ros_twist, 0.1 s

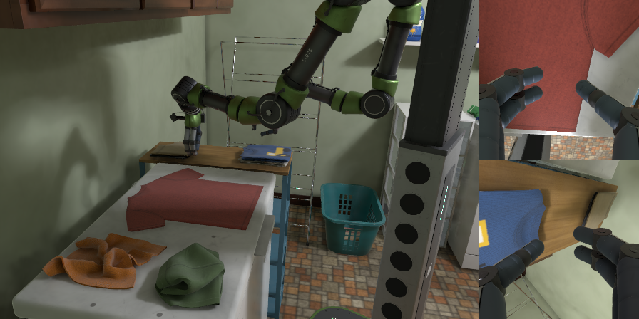R 578 -154 1007, 67 26 -70, 48 57 67, 31, tips 0 -25 145, 12 23 146, -12 23 146. L 627 192 1004, 0 1 -100, 41 -91 -1, 35, tips 0 27 145, 12 -25 146, -12 -25 146. Base. Camera -332 1198 1496, 56 -75 -36, -80 -60 2

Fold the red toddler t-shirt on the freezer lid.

right_twist: {linear: {x: 0.024, y: 0.070, z: -0.021}, angular: {x: 0.36, y: 0.05, z: -0.52}}
right_gripper: {position: 0.032}
right_thumb: {thumb_x: 0.000, thumb_y: 0.000, thumb_z: 0.000}
right_index: {index_x: 0.000, index_y: 0.000, index_z: 0.000}
right_middle: {middle_x: 0.000, middle_y: 0.000, middle_z: 0.000}
left_twist: {linear: {x: 0.000, y: 0.000, z: 0.000}, angular: {x: 0.00, y: 0.00, z: 0.00}}
left_gripper: {position: 0.035}
left_thumb: {thumb_x: 0.000, thumb_y: 0.000, thumb_z: 0.000}
left_index: {index_x: 0.000, index_y: 0.000, index_z: 0.000}
left_middle: {middle_x: 0.000, middle_y: 0.000, middle_z: 0.000}
cmd_vel: {linear: {x: 0.000, y: 0.000}, angular: {z: 0.00}}
